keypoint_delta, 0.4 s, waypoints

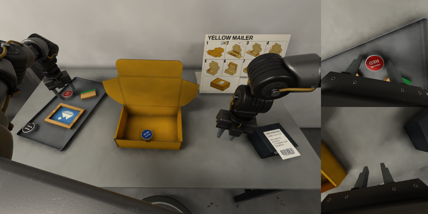R 246 505 262, 0 100 0, 97 0 -25, 35. L -513 591 563, 0 100 0, 80 0 61, 67. Base. Head 14 52. Camera 613, 0 78 62, 100 0 0

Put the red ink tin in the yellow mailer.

R500500500 L500500500468500476532501525 B500500500
